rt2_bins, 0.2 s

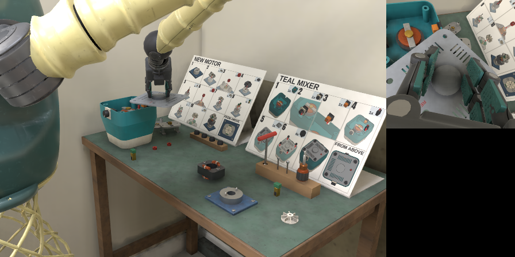R 599 92 1029, 36 56 -74, 84 -53 1, 47. Camera -146 -1010 1383, 59 73 -35, 78 -63 0

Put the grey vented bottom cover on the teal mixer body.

0 126 139 131 129 128 157 168
